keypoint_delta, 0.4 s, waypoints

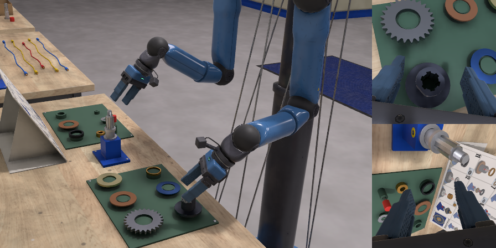R -212 585 1538, -57 81 -12, -51 -47 -72, 55. L 28 697 1134, -69 72 -3, -4 0 100, 78. Base. Camera 782, 1 40 92, 100 -3 0

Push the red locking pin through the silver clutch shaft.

R481495549531511455495498509 L500500500 B500500500
